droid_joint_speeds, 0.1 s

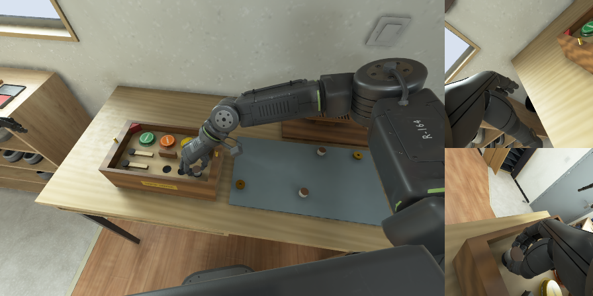R joints 87 28 -110 101 109 -39 -44, 420 20 985, 0 0 -100, -22 97 0, 20, tips 13 25 104, 20 57 105, 6 57 105, -9 36 47, -18 35 43. L joints 125 86 -132 93 100 -47 -13, 500 480 1091, 0 0 -100, -97 26 0, 81, tips 13 10 103, 18 -89 104, 3 -90 105, -11 -90 102, -24 -88 86. Torso joints 833. Base. Head -9 54. Camera 126 -9 1493, 57 -9 -81, -15 -99 0

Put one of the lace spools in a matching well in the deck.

[-0.01, -0.03, -0.03, -0.07, 0.00, -0.06, 0.00, 0.93, 0.000, 0.000, 0.000, 0.000, 0.000, 0.000, 0.000, 0.000, 0.000, 0.000, 0.000, 0.000, 0.000, 0.000, 0.000, 0.00, 0.00, 0.00, 0.00, 0.00, 0.00, 0.00, 0.00, 0.000, 0.000, 0.000, 0.000, 0.000, 0.000, 0.000, 0.000, 0.000, 0.000, 0.000, 0.000, 0.000, 0.000, 0.000, 0.000, 0.000, 0.000, 0.00, 0.00, 0.00]
